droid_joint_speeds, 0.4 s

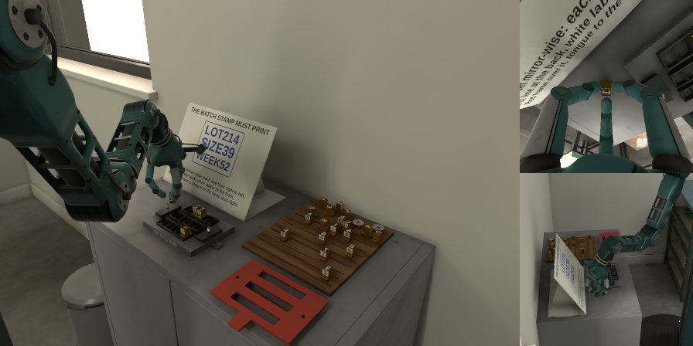R joints -54 23 89 -14 -74 -160, 386 379 928, 0 0 -100, -84 -55 0, 23, tips 0 -20 153, 17 10 152, -17 10 152. Torso joints 763. Base. Camera 89 -520 1426, 49 76 -43, 84 -54 0

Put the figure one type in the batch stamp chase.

[0.00, 0.00, 0.00, 0.00, 0.00, 0.00, 0.91, 0.000, 0.015, -0.003, -0.018, -0.009, 0.000, 0.010, -0.006, 0.000, 0.000, 0.000, 0.000, 0.000]
